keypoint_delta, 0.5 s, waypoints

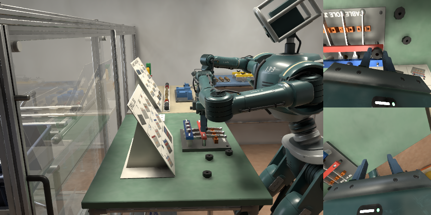R 236 358 1619, 0 100 1, 44 -1 90, 56. L 164 395 1226, 0 100 0, -28 0 -96, 30. Base. Camera 493, -1 24 97, 100 4 0

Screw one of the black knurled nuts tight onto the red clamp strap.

R500500500500500500499500500 L500506500508499529491499471 B500500500
